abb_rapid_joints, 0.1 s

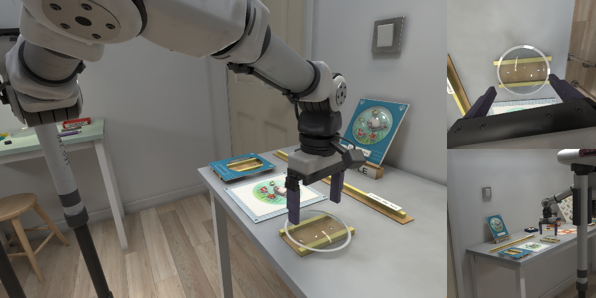R joints 53 111 -112 104 -74 65 103, 737 -56 61, 0 0 -100, -87 -50 0, 110. Torso joints 654. Base. Camera 564 -495 357, 0 94 -34, 100 -3 -8
MoveAbsJ [53.2,110.7,-112.3,103.6,-73.5,64.6,102.7], vmax, fine, tool0;
g_MoveTo 109.6;
Set_torso [654.3];
Set_base [0.0,0.0,0.0];

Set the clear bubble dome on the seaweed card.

MoveAbsJ [54.1,110.0,-112.2,103.6,-74.2,64.7,109.1], vmax, fine, tool0;
Set_base [-0.1,0.0,0.0];
